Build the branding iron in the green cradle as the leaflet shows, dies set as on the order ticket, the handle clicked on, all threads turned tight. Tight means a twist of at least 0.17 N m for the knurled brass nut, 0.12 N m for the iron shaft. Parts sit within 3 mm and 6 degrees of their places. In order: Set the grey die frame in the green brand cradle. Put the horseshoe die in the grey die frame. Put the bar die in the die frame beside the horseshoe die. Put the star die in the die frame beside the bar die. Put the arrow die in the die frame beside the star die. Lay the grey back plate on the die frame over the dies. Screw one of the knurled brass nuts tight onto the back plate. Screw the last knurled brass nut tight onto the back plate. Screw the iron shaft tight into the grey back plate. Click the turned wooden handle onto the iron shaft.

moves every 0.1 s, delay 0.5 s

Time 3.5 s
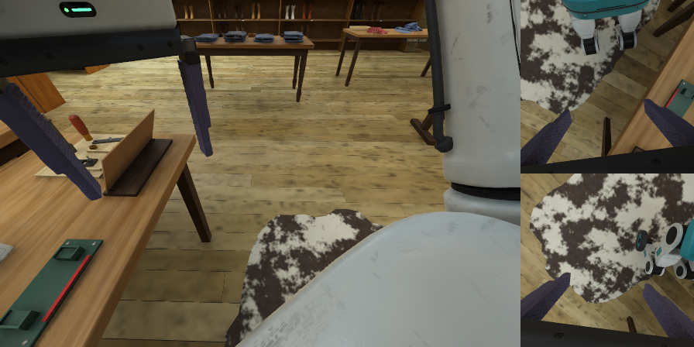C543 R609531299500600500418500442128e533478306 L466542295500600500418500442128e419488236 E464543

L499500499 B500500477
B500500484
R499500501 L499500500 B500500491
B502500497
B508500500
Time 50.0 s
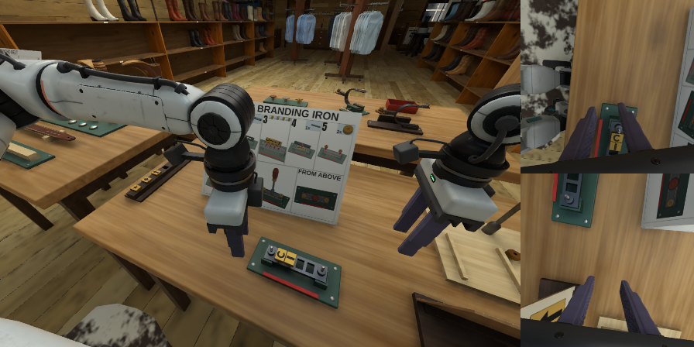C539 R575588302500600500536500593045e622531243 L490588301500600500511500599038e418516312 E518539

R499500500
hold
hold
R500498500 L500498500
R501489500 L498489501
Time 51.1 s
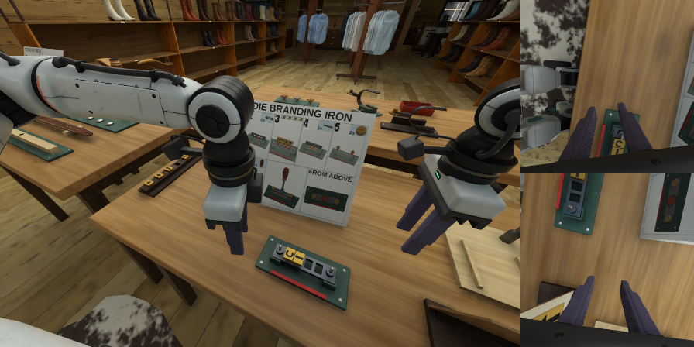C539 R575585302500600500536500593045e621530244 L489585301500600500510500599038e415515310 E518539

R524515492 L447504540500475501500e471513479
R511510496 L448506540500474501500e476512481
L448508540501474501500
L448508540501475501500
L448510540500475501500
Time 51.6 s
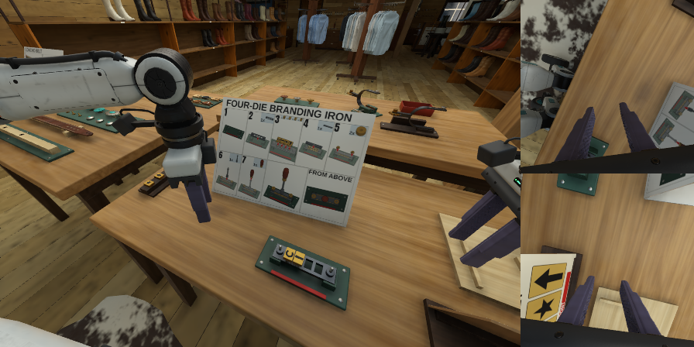C539 R599585294500600500536500593045e629532228 L467582319501600500479500598044e396520301 E518539

R500500501 L449511540501474501500
L450513539501475501500
L452516538501477501500e502502503
L455518535501480501500e504501505
L466517527501487501500e504503505
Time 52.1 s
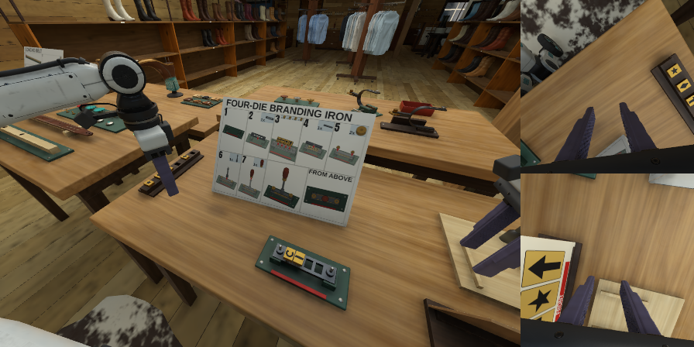C539 R603588292500600500536500593045e630533224 L439585340501600499437501578044e384526291 E518539

L478515518501494501500e504503505
L490509510
hold
hold
hold
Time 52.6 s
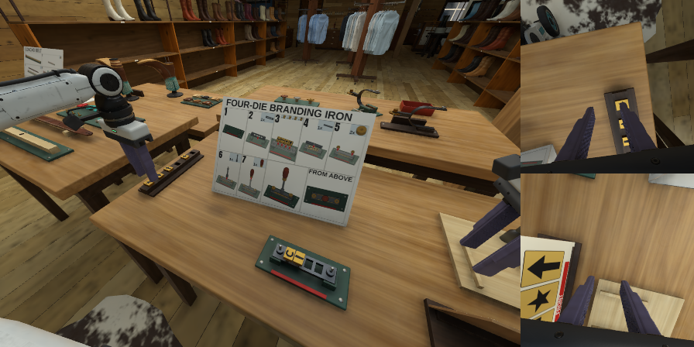C539 R603588292500600500536500593045e630533224 L413593360501600499411501545044e383529291 E518539

hold
hold
L500508501
L501516502
L500518502
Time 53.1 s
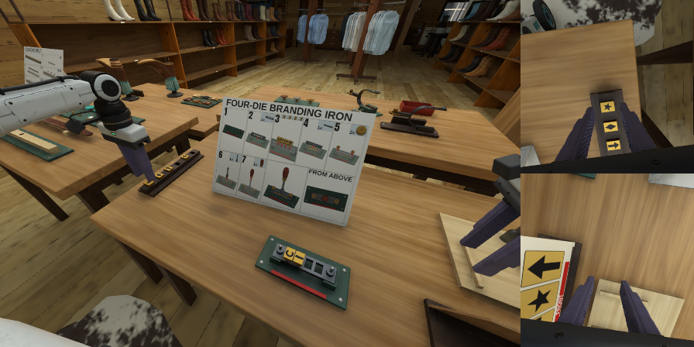C539 R603588293500600500536500593045e630533224 L410596363500600500410500543044e384530293 E518539

L500514501501499499476
L500508500
L500503500500500500500
hold
hold
hold
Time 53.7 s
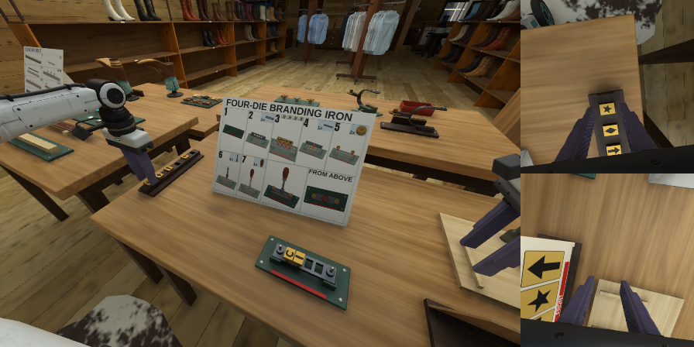C539 R603588293500600500536500593045e630533224 L410601364500600500410500543044e384531293 E518539

hold
hold
L500491500500500500492
L503482498
L517477491500503500500
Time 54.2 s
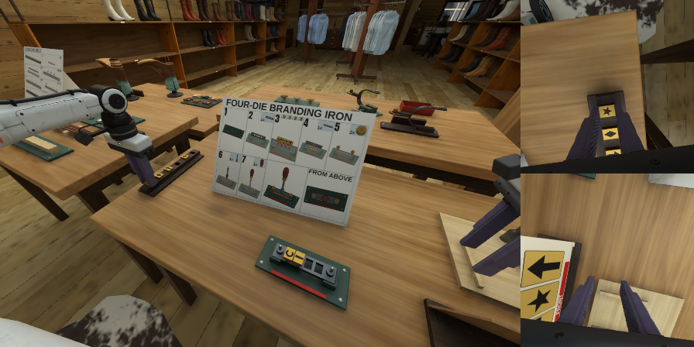C539 R603588293500600500536500593045e630533224 L410603364500600500409500542026e384532293 E518539

L533477482500506500500
L545480475500513500500e499491497
L551484470499519500500
L554488469499523500500
L555491469499524499500
L555493468499524499500
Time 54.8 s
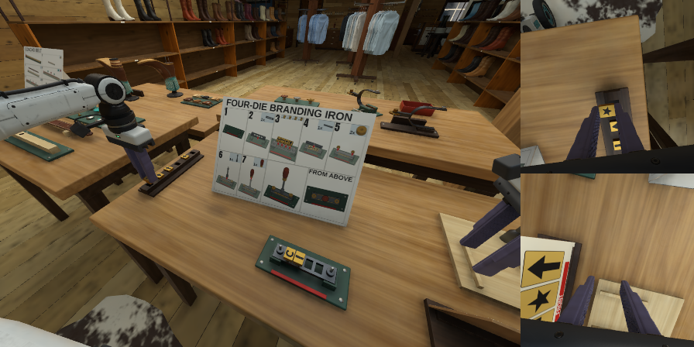C539 R603588293500600500536500593045e630533224 L415596361500600501411500545026e384530292 E518539

L556494468499524499500e518489515
L556495469499524500500e522486517
L556496469500524500500
L556498468500524499500
L555499468499524499500
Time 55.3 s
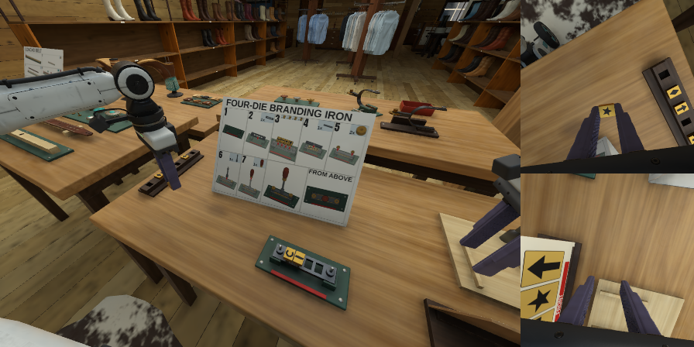C539 R603588293500600500536500593045e630533224 L442589345500600501434499575026e386527294 E518539

L555500469499524499500e540490520
L556502469499524499500e545490519
L555503469500523499500e549493517
L555504469500523499500e552495514
L555505469500524499500
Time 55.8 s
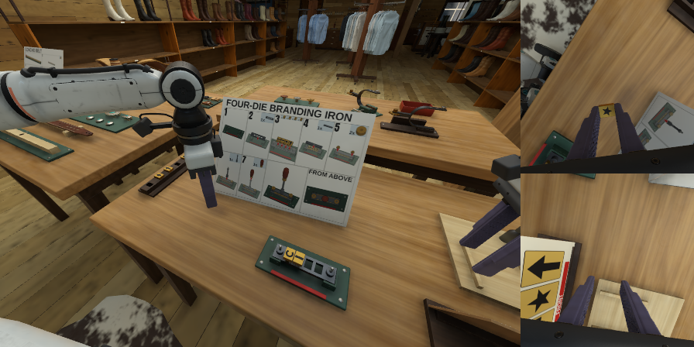C539 R603588293500600500536500593045e630533224 L473587327500600501473499596026e399521304 E518539

L555507469500523499500
L552510471500519499500
L546513474500514499500
L533514482500508499500e536504498
L520513490
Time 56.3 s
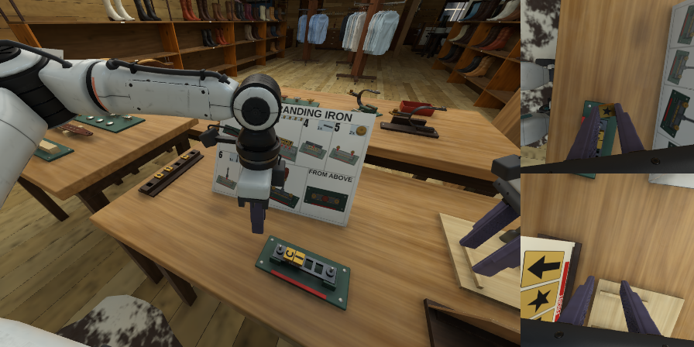C539 R603588292500600500536500593045e630533224 L503588310500600500518500598026e425517313 E518539

L508508496
hold
hold
hold
L500504501500500501500
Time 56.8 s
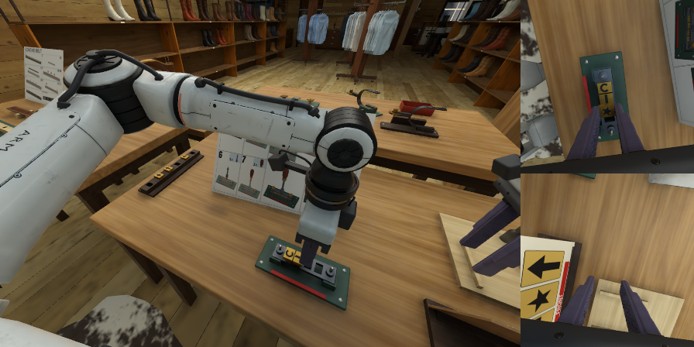C539 R603588293500600500536500593045e630533224 L526595297500600500544500590026e452519315 E518539

L500509501500500502500
L500511500
L500510500
L500509500
L500507500
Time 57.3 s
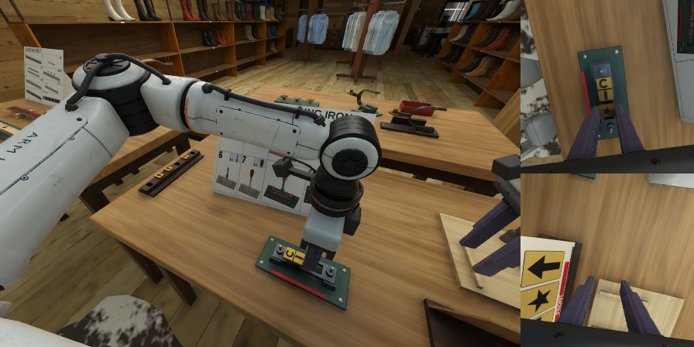C539 R603588293500600500536500593045e630533224 L527596296501600500544500590026e454520315 E518539

L500504500
hold
hold
L500501500500500500512
hold
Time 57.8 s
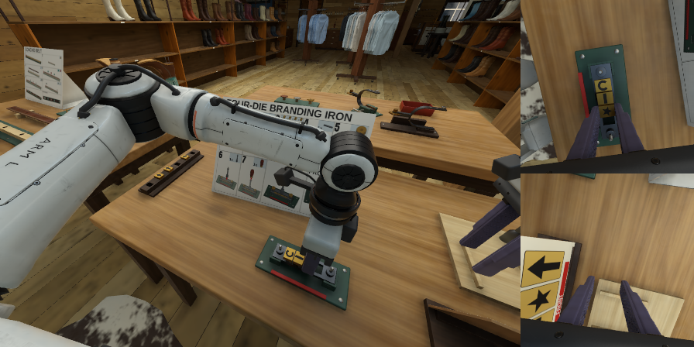C539 R603588293500600500536500593045e630533224 L527602296499600500544500590026e456522315 E518539

hold
hold
hold
hold
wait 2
L499489501
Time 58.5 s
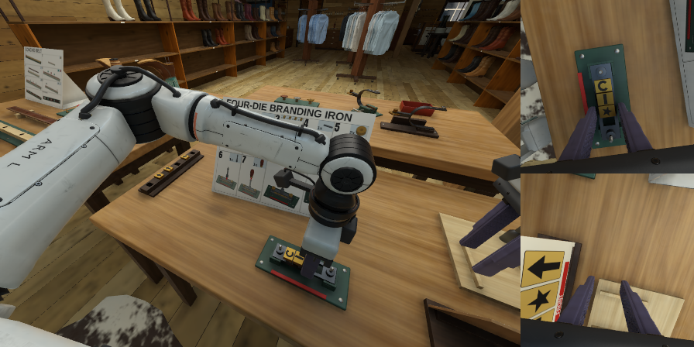C539 R603588293500600500536500593045e630533224 L527602296499600500544500590038e456523315 E518539

L495479504500500500506
L480476515500496500500
L464479527499492500500e459488501
L455483535499485500500
L452488537500480500500
L451491538500478501500
L451493539500477501500
L451494539500477500500e457501489
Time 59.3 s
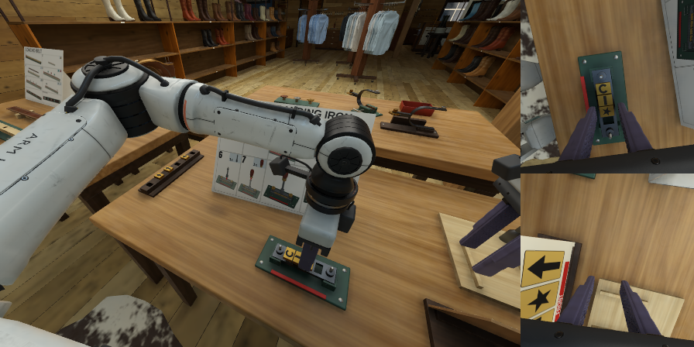C539 R603588293500600500536500593045e630533224 L525597298499600500543500590038e451520316 E518539

L451496538500477500500e460501487
L451497538500477501500e465503487
L450498539501477501500e470506488
L451499539501477501500e473506488
L450501539500477501500e478505489
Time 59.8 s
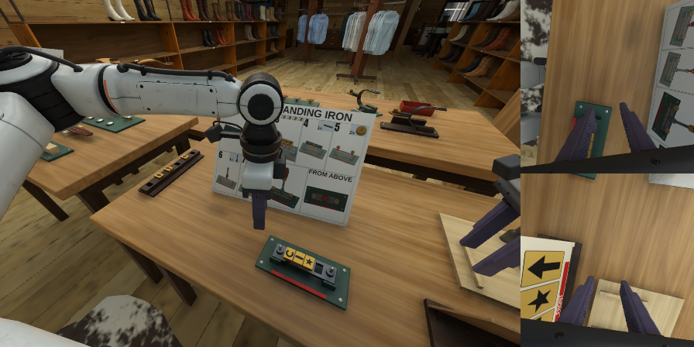C539 R603588293500600500536500593045e630533224 L500589317500600499512501599044e423519314 E518539

L451501539500477501500e482505490
L451502538501477500500e486505492
L451504538501477501500e491505495
L451504539501477501500e495506498
R500500500 L451506539501478501500e499504500
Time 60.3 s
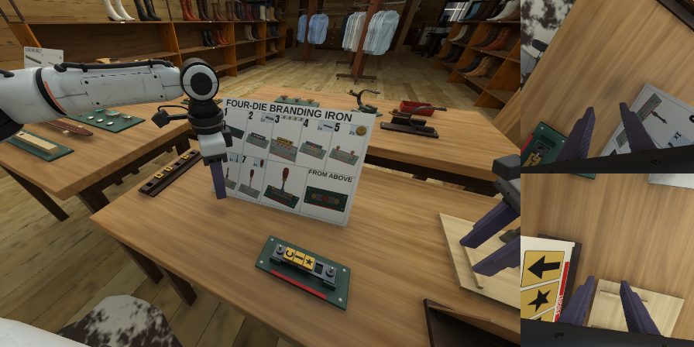C539 R603588293500600500536500593045e630533224 L471587341500600499464501593044e404521307 E518539

L452508538501478500500
L454511537501481500500
L458513534501485501500
L468513526501491501500
L480511517
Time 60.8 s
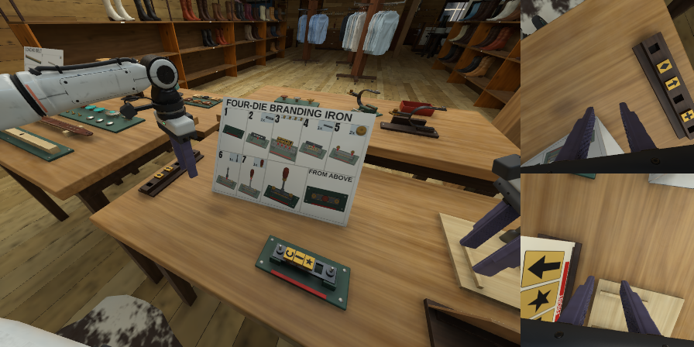C539 R603588293500600500536500593045e630533224 L444589362500600499428501569044e397524303 E518539

L491507509501499501500
hold
hold
L501500501
hold
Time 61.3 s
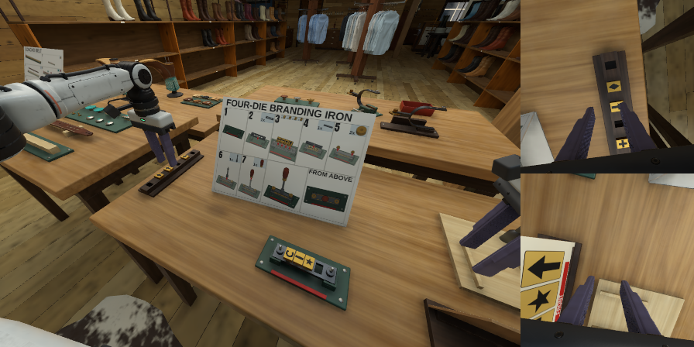C539 R603588292500600500536500593045e630533224 L421594380501600499410501543044e402528307 E518539

hold
hold
hold
L501508501
L501516502
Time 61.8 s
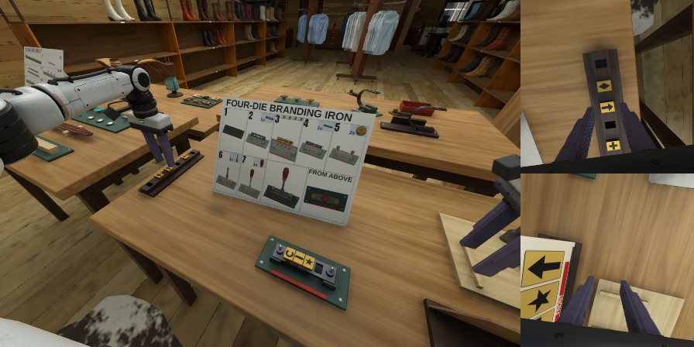C539 R603588292500600500536500593045e630533224 L418596382500600500409500542044e404529308 E518539

L500517501
L500513501500501499476
L500508500
L501504500500500500500
hold
hold
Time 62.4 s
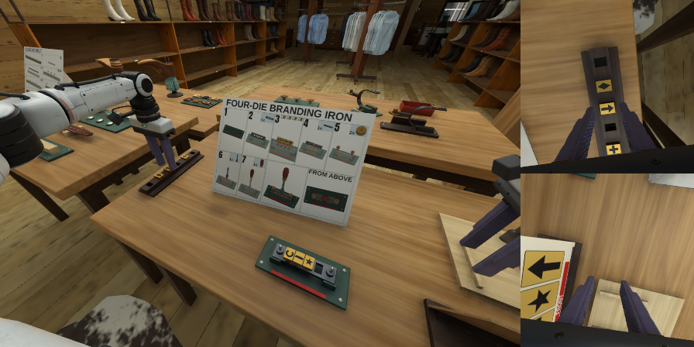C539 R603588292500600500536500593045e630533224 L419601382500600500409500542044e404531309 E518539

L500500500
hold
L500500500500500500492
hold
hold
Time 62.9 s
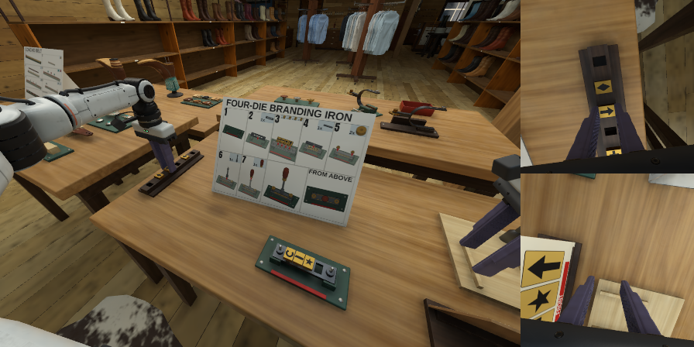C539 R603588292500600500536500593045e630533224 L419604383500600500410500543026e404532309 E518539

L500491500e501493500
L502483498
L514477489500502500500
L527477479500505500500
L539480471500511500500
L545484465499516500500e489491491
L547488462499520500500e493492494
L548491462499522499500e498492497
L549493462499522499500e502495500
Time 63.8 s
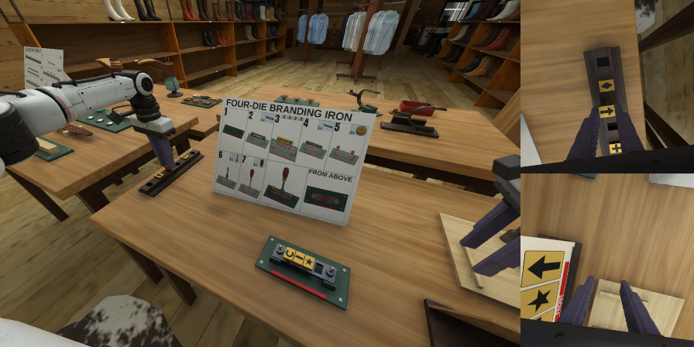C539 R603588292500600500536500593045e630533224 L421598381500600500410500544026e403529308 E518539

L550494462499522500500e508494504
L549495462499522500500e512492506
L549496462499522499500
L549498462499522499500
L549499462499522500500
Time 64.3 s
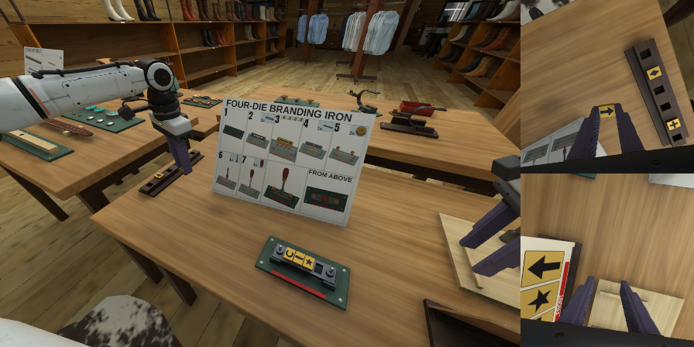C539 R603588292500600500536500593045e630533224 L445590362500600501427499569026e398524303 E518539

L550499462499521500500e528493512
L549500462499521499500e532492512
L549500463500522499500e535493511
L549502462500522499500e539496511
L549503462500522500500e543495509
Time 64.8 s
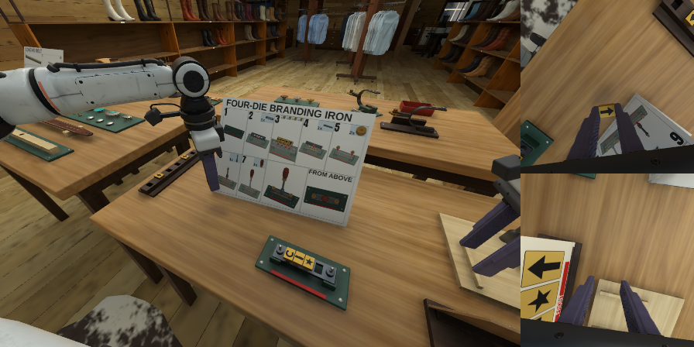C539 R603588292500600500536500593045e630533224 L471587342500600501461499592026e404521307 E518539

L548504463500521500500
L548506463499521499500
L548507463499521499500
L545510465500517499500e549501498
L540513469500512499500
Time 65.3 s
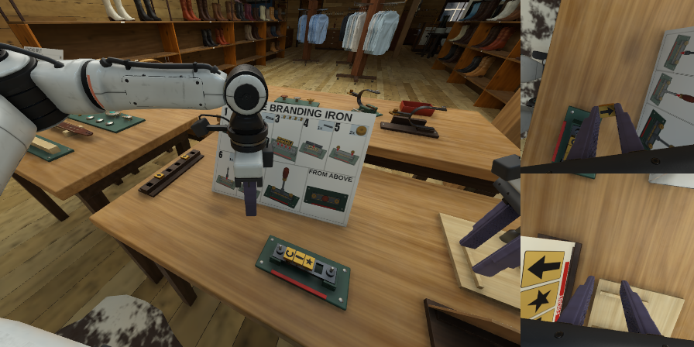C539 R603588292500600500536500593045e630533224 L498587321500600500501500600026e423517313 E518539

L528514478500506499500
L516512488
L507507495
L502503499500500500500
L500500500
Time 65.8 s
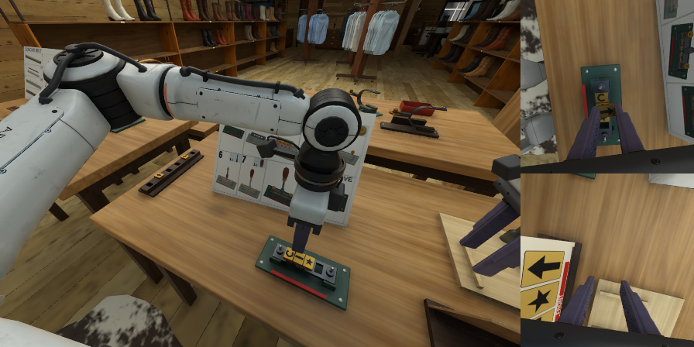C539 R603588292500600500536500593045e630533224 L523591301499600500539500592026e450517315 E518539

hold
hold
hold
L500504500
L500509500
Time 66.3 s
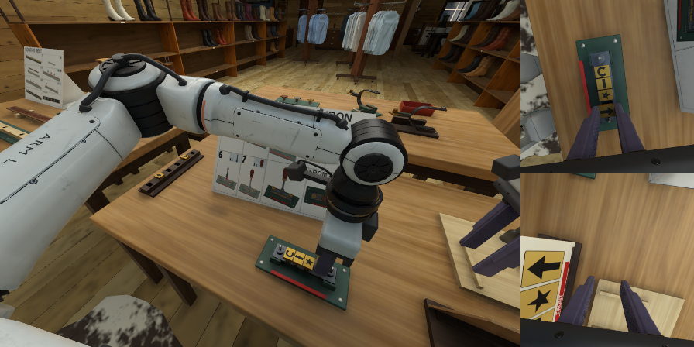C539 R603588292500600500536500593045e630533224 L532596294500600500544500590026e460520314 E518539

L500511500500500501500
L500510500
L500509500
L500507500
L500504500
hold
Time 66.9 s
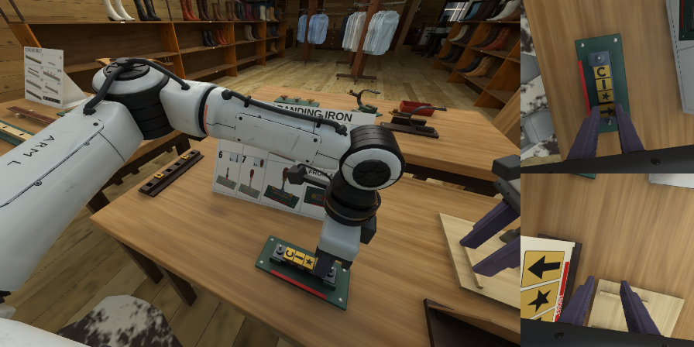C539 R603588292500600500536500593045e630533224 L532599294500600500544500590026e460521314 E518539

hold
L500501500500500500512
hold
hold
hold
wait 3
